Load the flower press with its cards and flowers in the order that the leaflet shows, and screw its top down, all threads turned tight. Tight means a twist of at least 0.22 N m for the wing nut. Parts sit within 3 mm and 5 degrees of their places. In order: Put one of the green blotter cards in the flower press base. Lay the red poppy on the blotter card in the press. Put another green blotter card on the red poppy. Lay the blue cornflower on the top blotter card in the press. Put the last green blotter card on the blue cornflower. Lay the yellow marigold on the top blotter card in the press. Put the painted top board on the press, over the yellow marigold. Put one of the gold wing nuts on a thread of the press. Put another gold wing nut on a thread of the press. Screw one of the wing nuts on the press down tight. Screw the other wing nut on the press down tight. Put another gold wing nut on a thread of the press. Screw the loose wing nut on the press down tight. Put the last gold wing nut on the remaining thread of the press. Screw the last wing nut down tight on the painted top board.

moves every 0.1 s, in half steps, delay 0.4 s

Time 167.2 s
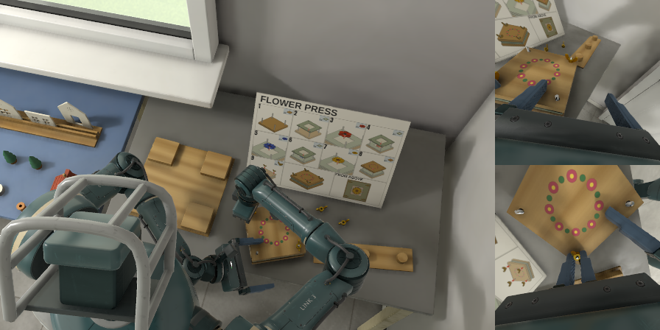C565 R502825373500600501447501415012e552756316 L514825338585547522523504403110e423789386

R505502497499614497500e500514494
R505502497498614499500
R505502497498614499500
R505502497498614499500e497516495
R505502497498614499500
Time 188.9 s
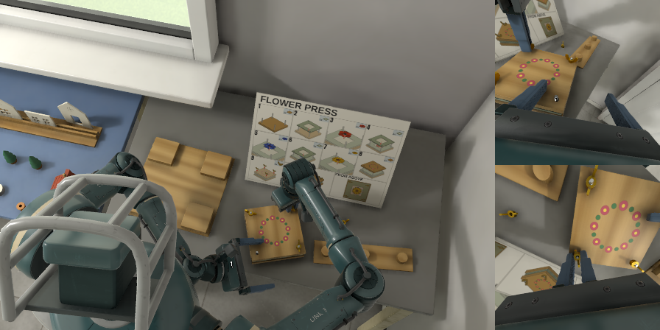C565 R531824377500600500409500458012e558757307 L514825338586547522523503403110e423789386

R500502500498612499500
R500502500498612499500
R500502500498612499500 L496524501
R500502500501610498500e497512497
R500502500501610498500
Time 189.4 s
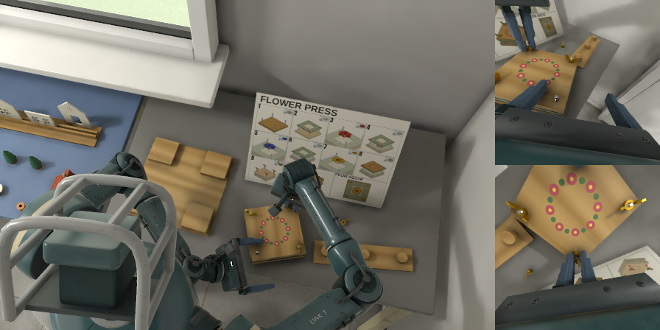C565 R531824377500600500416500554012e557760307 L514825338586547522523503403110e423789386

R500502500500610500500
R500502500500608500500e497512497
R500502500500586500500
R500502500500560500500
R500502500500532500500
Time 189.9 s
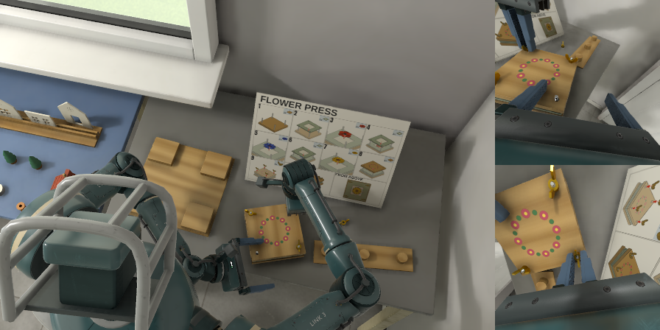C565 R531824377501600500511500599012e556765306 L514825338586547522523503403110e423789386

hold
hold
R500502500500480500532
R500502500500456500500
R502502501499424502500
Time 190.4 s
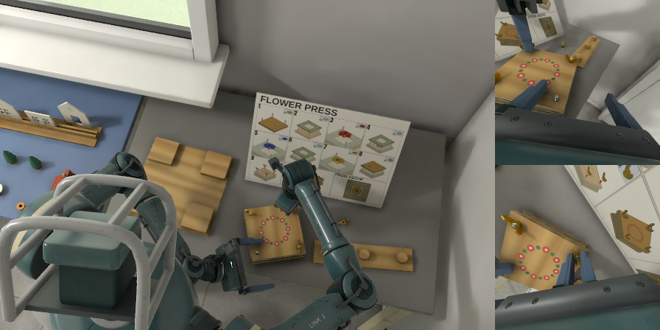C565 R531824377500600500563500577012e556766305 L514825338586547522523503403110e423789386

R503502503499402502500e505482506
R501502503499392502500
R502500501500390500500
R502500501500388500500
R502502501499388502500e505484504
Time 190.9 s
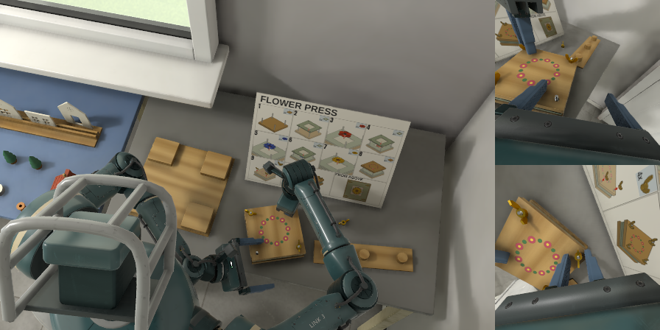C565 R530824377500600500538500593032e556765305 L514825338586547522523503403110e423789386

R499502502499390502500
R501500503499390502500
R500502500499388502500
R500502500499388502500e503484503
R500502500499390502500
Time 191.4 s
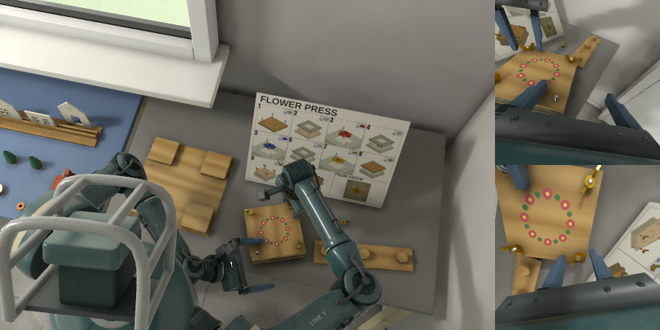C565 R531824377500600500434500575044e557760307 L514825338586547522523503403110e423789386

R501500503501390503500
R501502503501390503500
R502502501500388500500e501488504
R500502500500388500500
R500500500499390502500
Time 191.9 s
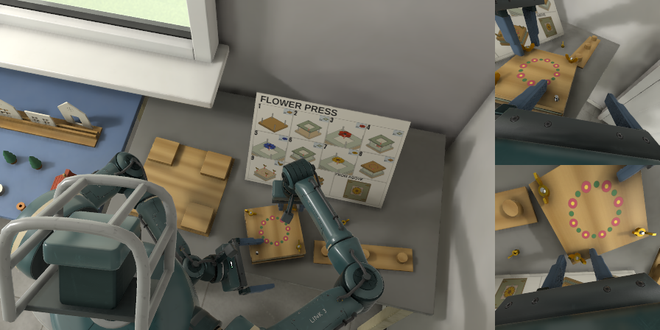C565 R530824377500600499401500484044e558758307 L514825338586547522523503403110e423789386

R502500501499390502500e501490504
R502500501502388501500
R500502500501388503500
R502502501499390502500e501488503
R501502503500390500500
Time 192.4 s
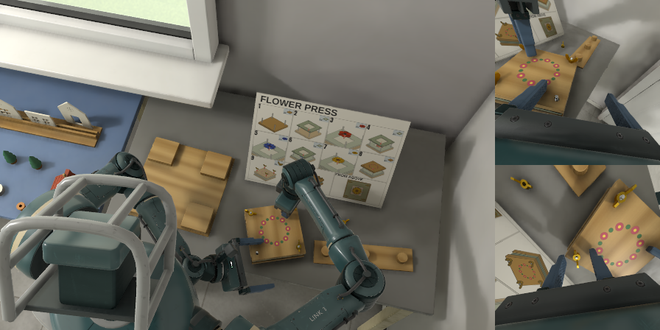C565 R530824377500600500452500412044e558756308 L514825338586547522523503403110e423789386

R501502503500388500500
R500502500499388502500
R502502501499390502500e503488499
R502502501501390503500
R502500501499394502500
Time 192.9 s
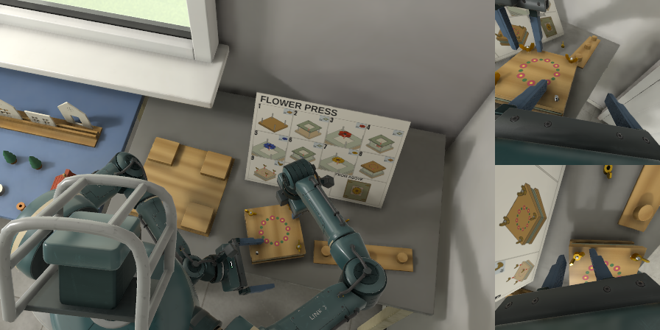C565 R530824377500600500558500418044e558753309 L514825338586547522523503403110e423789386

R502502501500414500500
R501502503500442500465
R500502500500488500500
R500502500500532500500
R502502501500572500500e501500498
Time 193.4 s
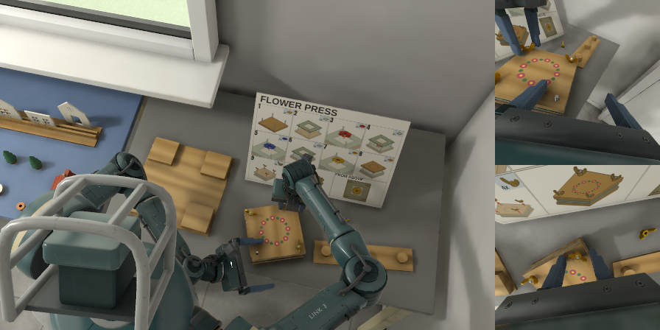C565 R531824377500600499600500502044e559751309 L514825338586547522523503403110e423789386

R502502501500598500500
R497500503500610500500
R500502500498612499500
R502502501498610499500e500502500
R502502501499610497500
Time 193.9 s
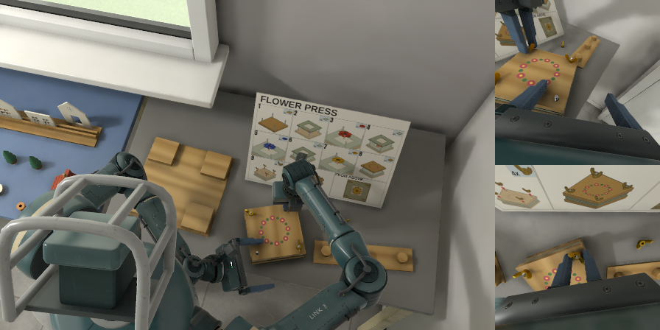C565 R531825377500600500599500484014e559752309 L514825338586547522523503403110e423789386

R502502501499612497500
R502502501498612499500
R502502501500612500500
R502502501499612497500e498506499
R502502501499612497500
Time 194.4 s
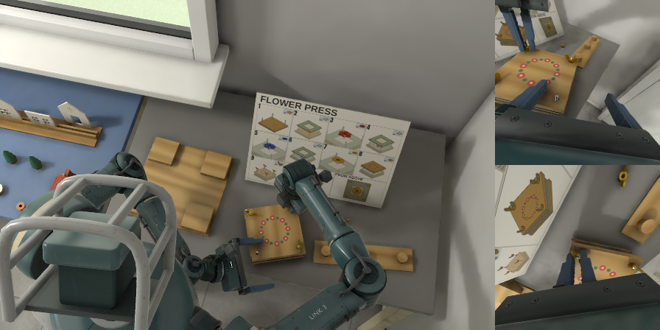C565 R530825377500600500539500408012e558754308 L514825338586547522523503403110e423789386

R503502499498610499500
R503502499500610500500e501506498
R503502499498612499500
R501502498498612499500
R501502498498612499500
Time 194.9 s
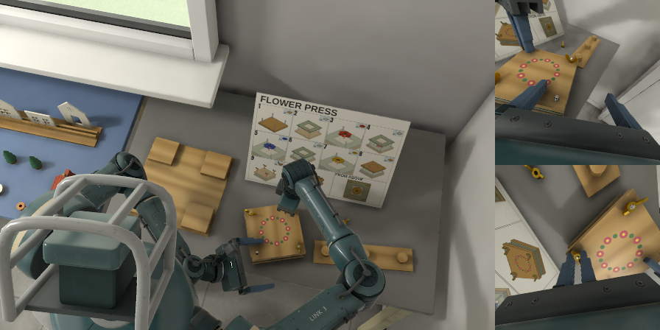C565 R530825377500600500450500413012e558756308 L514825338586547522523503403110e423789386

R501502498498610499500e499508497
R501502498498610499500
R501502498498612499500
R501502498498612499500
R499502497498610499500e496510499
